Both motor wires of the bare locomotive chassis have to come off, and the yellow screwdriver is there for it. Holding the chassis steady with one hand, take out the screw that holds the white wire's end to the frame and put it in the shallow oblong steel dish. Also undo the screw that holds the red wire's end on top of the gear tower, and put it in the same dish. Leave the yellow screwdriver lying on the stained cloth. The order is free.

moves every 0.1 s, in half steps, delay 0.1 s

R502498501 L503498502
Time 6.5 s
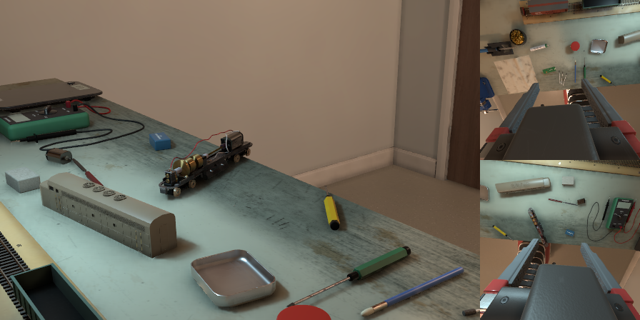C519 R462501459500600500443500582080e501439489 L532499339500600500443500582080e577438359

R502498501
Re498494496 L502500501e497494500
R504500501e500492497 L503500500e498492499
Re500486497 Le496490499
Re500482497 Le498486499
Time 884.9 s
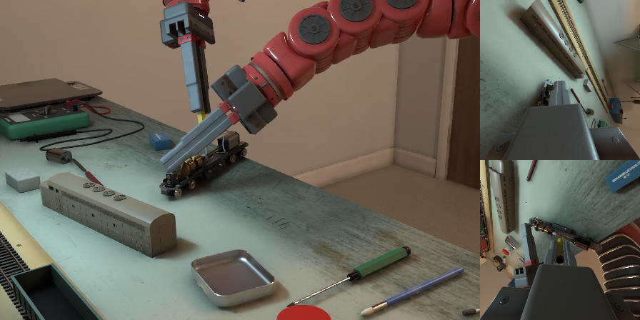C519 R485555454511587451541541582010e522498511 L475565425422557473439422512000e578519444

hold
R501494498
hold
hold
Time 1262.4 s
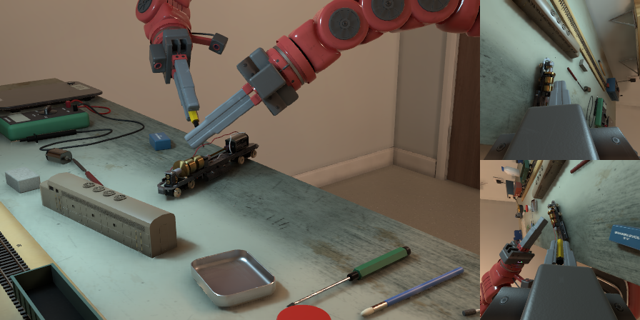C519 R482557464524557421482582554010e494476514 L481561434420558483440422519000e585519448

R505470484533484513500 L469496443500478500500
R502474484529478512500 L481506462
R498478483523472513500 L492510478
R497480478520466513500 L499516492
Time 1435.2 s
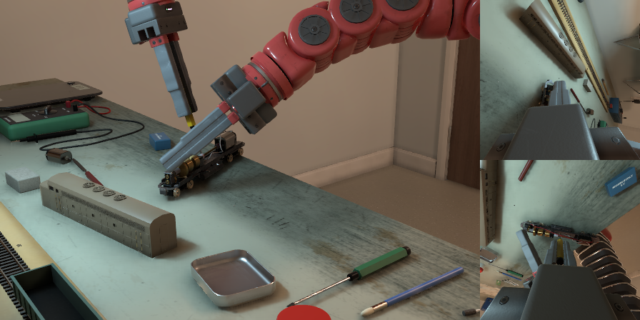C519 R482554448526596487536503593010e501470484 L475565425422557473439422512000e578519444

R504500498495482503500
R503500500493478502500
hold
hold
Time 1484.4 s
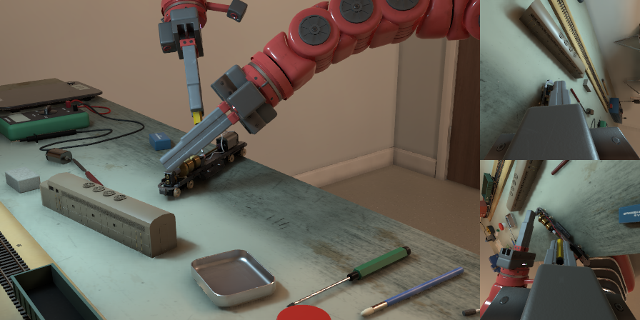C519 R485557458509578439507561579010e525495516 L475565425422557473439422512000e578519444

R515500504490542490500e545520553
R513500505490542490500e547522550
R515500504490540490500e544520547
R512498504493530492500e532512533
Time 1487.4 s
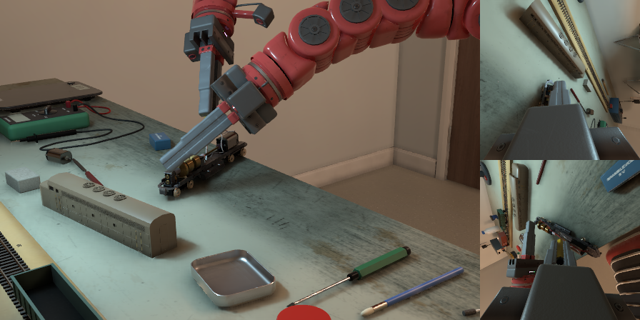C519 R488558458495574433536564568010e536503526 L475565425422557473439422512000e578519444

hold
hold
hold
hold
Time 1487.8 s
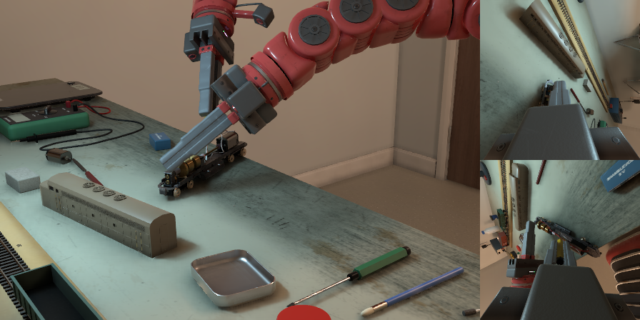C519 R488558458495574433536564568010e536503526 L475565425422557473439422512000e578519444

hold
hold
hold
hold
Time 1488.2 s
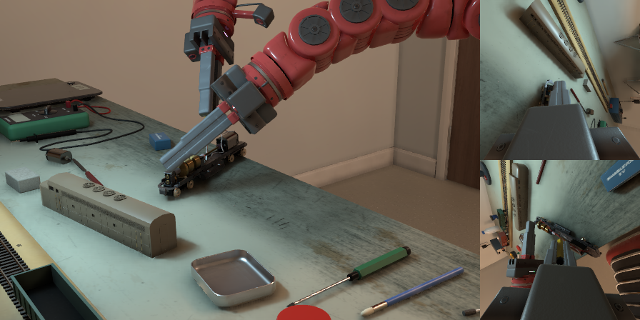C519 R488558458495574433536564568010e536503526 L475565425422557473439422512000e578519444

hold
hold
hold
hold
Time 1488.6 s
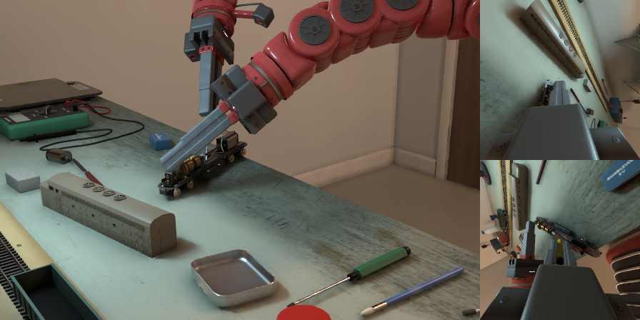C519 R488558458495574433536564568010e536503526 L475565425422557473439422512000e578519444

hold
hold
hold
hold
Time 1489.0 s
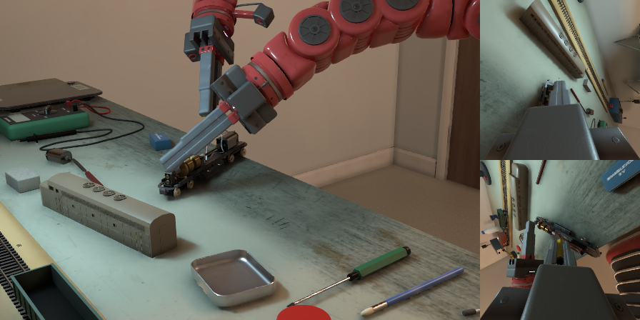C519 R488558458495574433536564568010e536503526 L475565425422557473439422512000e578519444

hold
hold
hold
hold
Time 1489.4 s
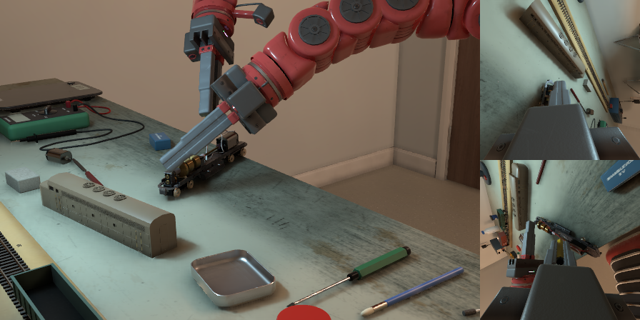C519 R488558458495574433536564568010e536503526 L475565425422557473439422512000e578519444

hold
hold
hold
hold
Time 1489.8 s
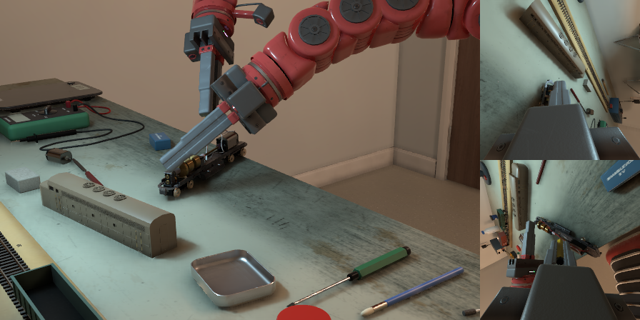C519 R488558458495574433536564568010e536503526 L475565425422557473439422512000e578519444

hold
R501500498
hold
hold
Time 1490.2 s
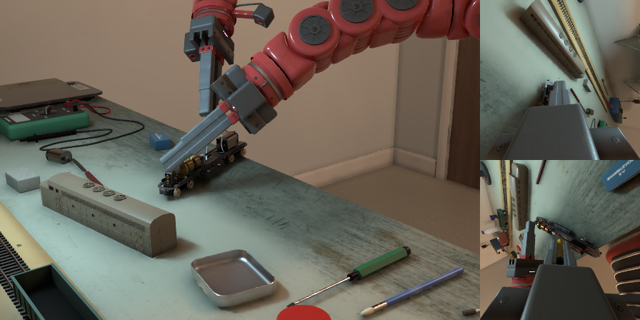C519 R488558458495574433536564568010e536503526 L475565425422557473439422512000e578519444

hold
hold
hold
hold
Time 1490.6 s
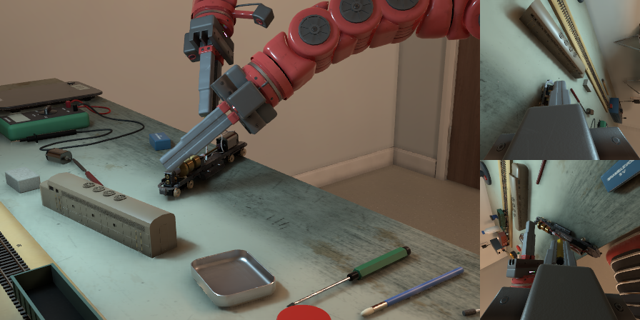C519 R488558458495574433536564568010e536503526 L475565425422557473439422512000e578519444

hold
hold
hold
hold
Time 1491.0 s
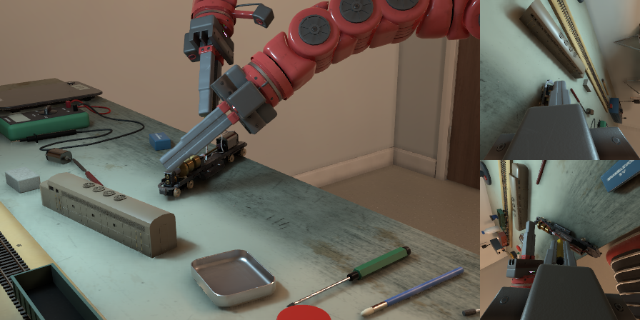C519 R488558458495574433536564568010e536503526 L475565425422557473439422512000e578519444

hold
hold
hold
hold
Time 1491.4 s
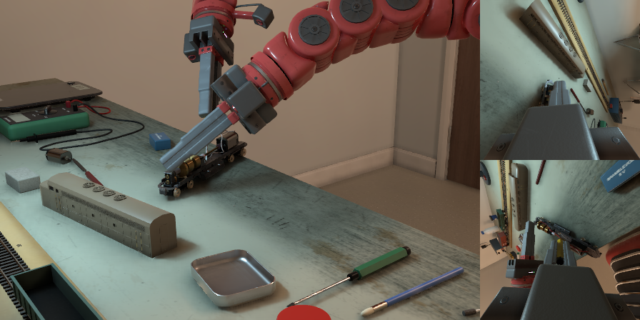C519 R488559457495574433536564568010e536503526 L475565425422557473439422512000e578519444

hold
Re500508497
R504496498
hold
Re501512496
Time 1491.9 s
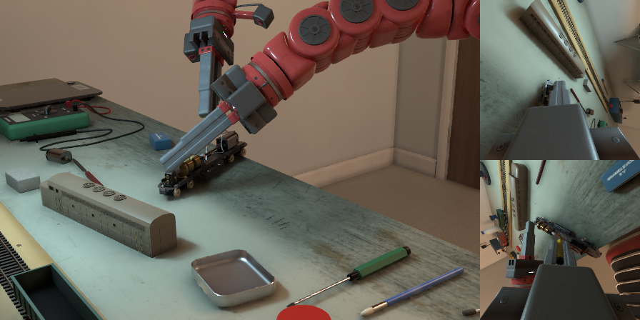C519 R488558457495574433536564568010e536504526 L475565425422557473439422512000e578519444

R501498498
hold
R501498498
hold
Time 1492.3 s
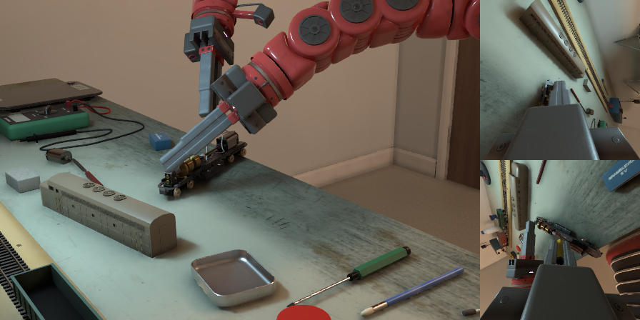C519 R488558457495574433536564568010e536505525 L475565425422557473439422512000e578519444

hold
hold
hold
hold
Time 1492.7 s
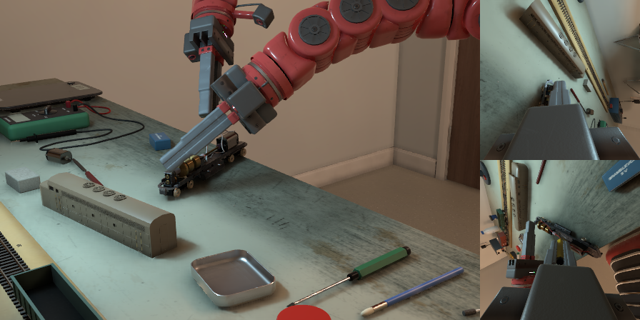C519 R488558457495574433536564568010e536505525 L475565425422557473439422512000e578519444

hold
hold
hold
hold
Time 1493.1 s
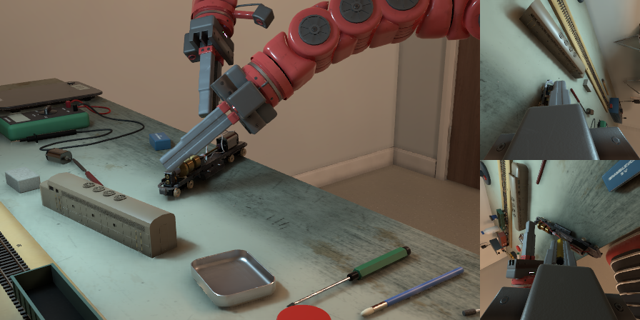C519 R488558457495574433536564568010e536505525 L475565425422557473439422512000e578519444

hold
hold
hold
hold
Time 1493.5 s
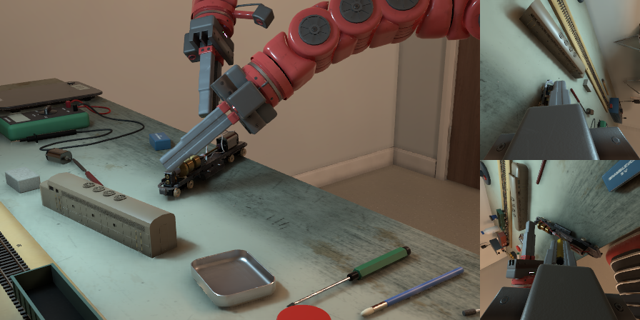C519 R488558457495574433536564568010e536505525 L475565425422557473439422512000e578519444

hold
hold
hold
hold
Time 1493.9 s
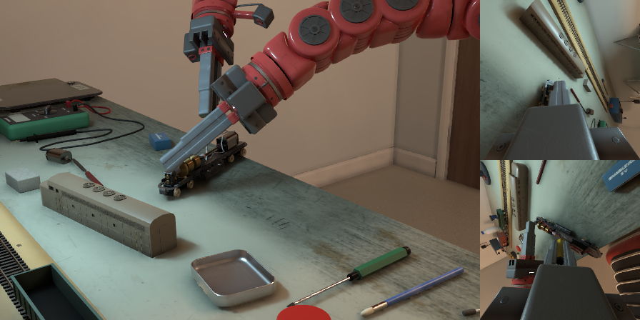C519 R488558457495574433536564568010e536505525 L475565425422557473439422512000e578519444

hold
hold
hold
hold
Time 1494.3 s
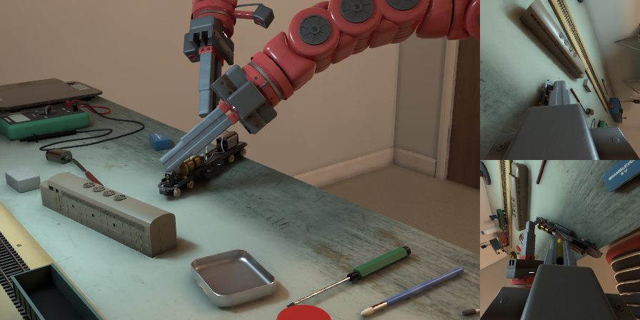C519 R488558457495574433536564568010e536505525 L475565425422557473439422512000e578519444

hold
hold
hold
hold
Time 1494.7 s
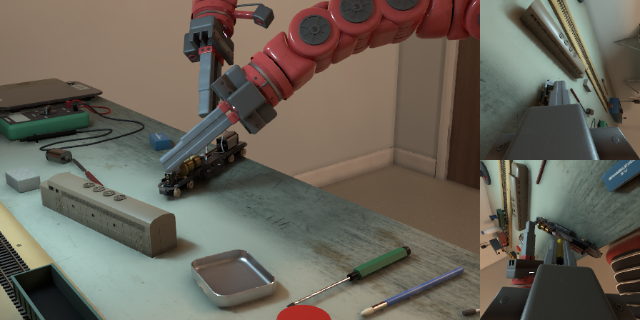C519 R488558457495574433536564568010e536505525 L475565425422557473439422512000e578519444

hold
hold
hold
hold
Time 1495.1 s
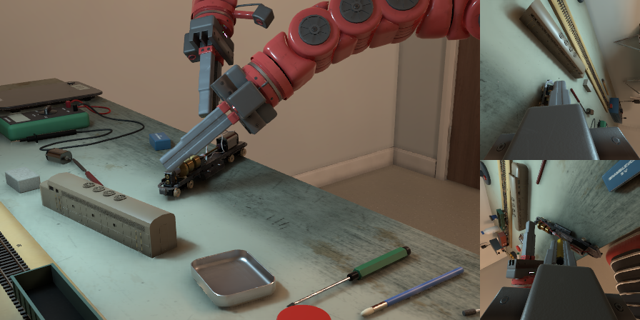C519 R488558457495574433536564568010e536505525 L475565425422557473439422512000e578519444

hold
hold
hold
hold
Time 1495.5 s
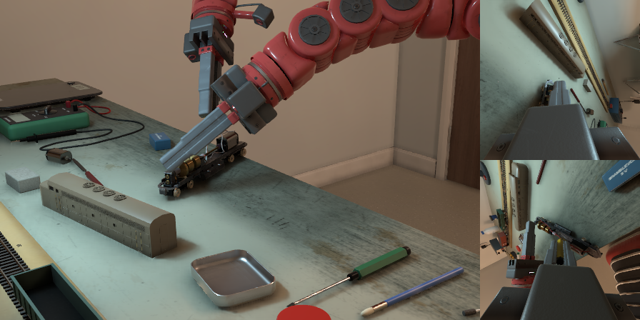C519 R488558457495574433536564568010e536505525 L475565425422557473439422512000e578519444

R501498498
hold
hold
hold
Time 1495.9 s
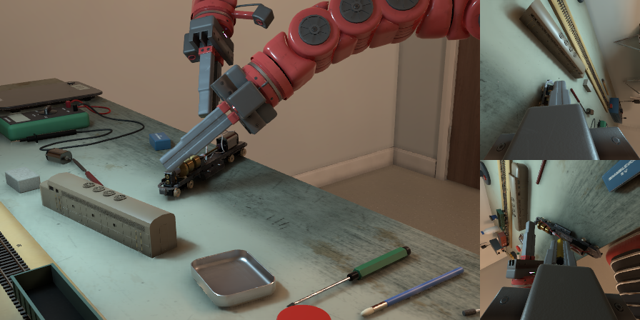C519 R488559457495574433536564568010e536505525 L475565425422557473439422512000e578519444

hold
hold
R503496500499500502500
hold
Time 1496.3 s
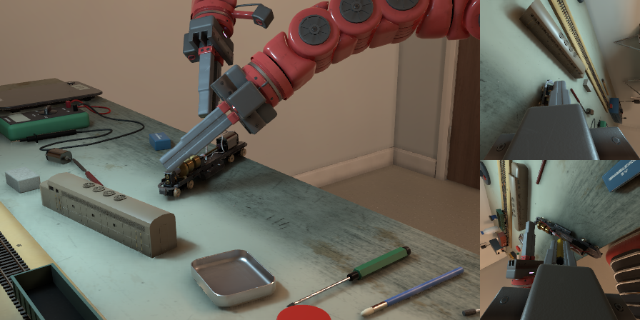C519 R488559457495574433536564568010e536505525 L475565425422557473439422512000e578519444

hold
R503498500
hold
hold
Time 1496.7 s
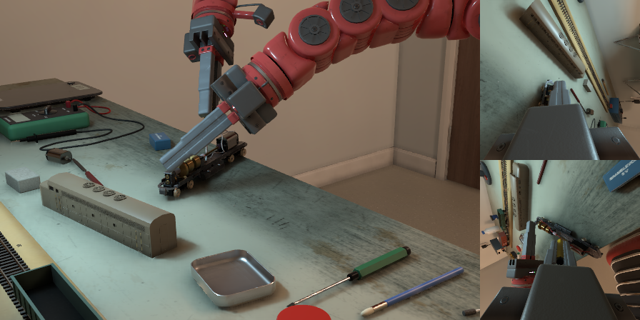C519 R488558457494574433535564568010e536505525 L475565425422557473439422512000e578519444

hold
hold
hold
hold
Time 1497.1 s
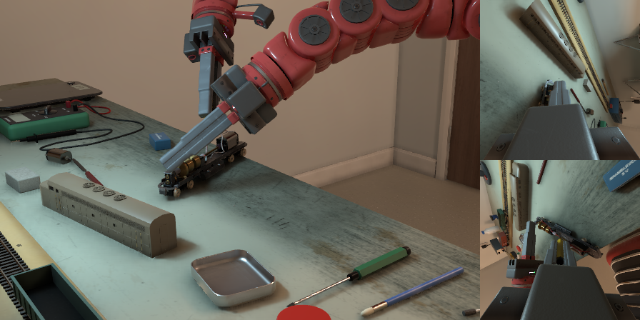C519 R488558457494574433535564568010e536505525 L475565425422557473439422512000e578519444

hold
hold
hold
hold
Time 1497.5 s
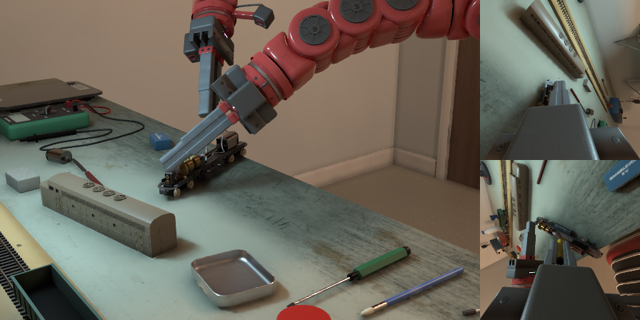C519 R488558457494574433535564568010e536505525 L475565425422557473439422512000e578519444

hold
R503496502
hold
R502494504
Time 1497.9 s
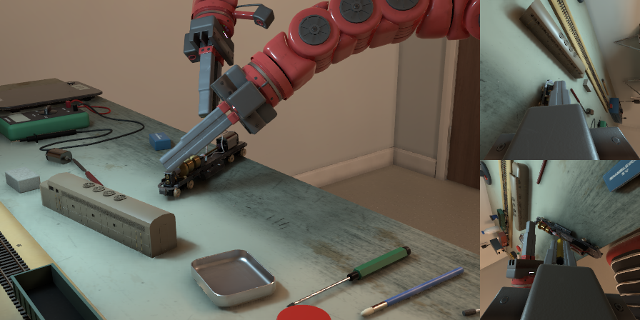C519 R488558457494574433535564568010e536505526 L475565425422557473439422512000e578519444

hold
hold
R502496501
hold
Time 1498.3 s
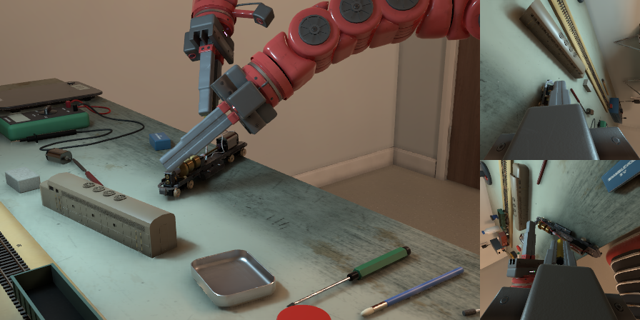C519 R488558458494574433535564568010e536505526 L475565425422557473439422512000e578519444

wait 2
R502494504
R503488510
R502478517
R504470524
R504460534e501490521
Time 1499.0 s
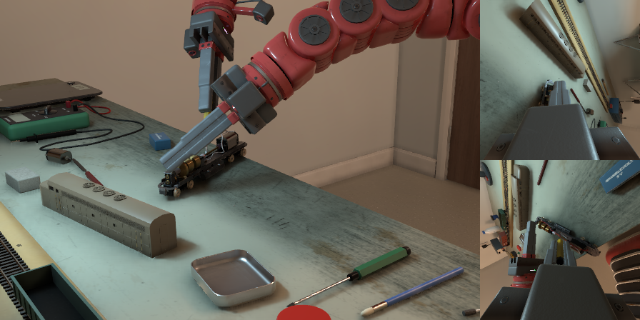C519 R488557459494574433535564568010e536504527 L475565425422557473439422512000e578519444

R506454538e501488524
R504462531e501492518
hold
hold
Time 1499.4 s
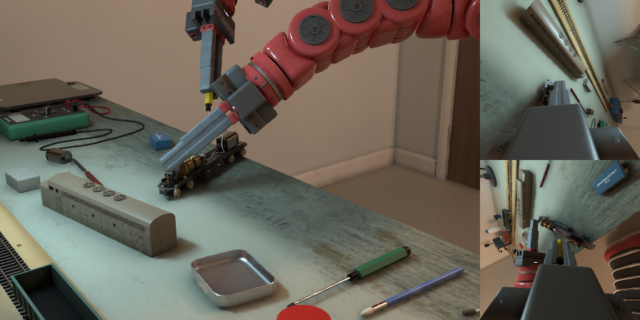C519 R488550464494574433535564568010e537502531 L475565425422557473439422512000e578519444

hold
hold
L508486506
L513470515
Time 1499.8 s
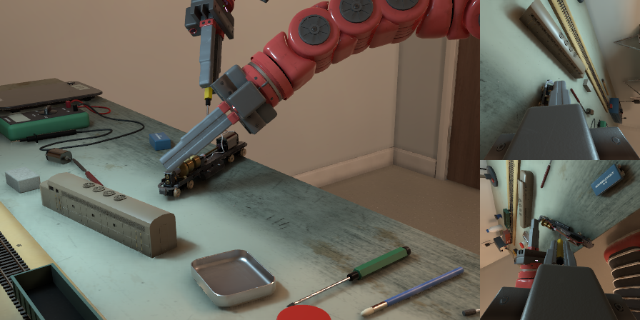C519 R488550465494574433535564568010e537502531 L475565425422557473439422512000e578519444

L523468539
L532478556
L538492565
L533496559
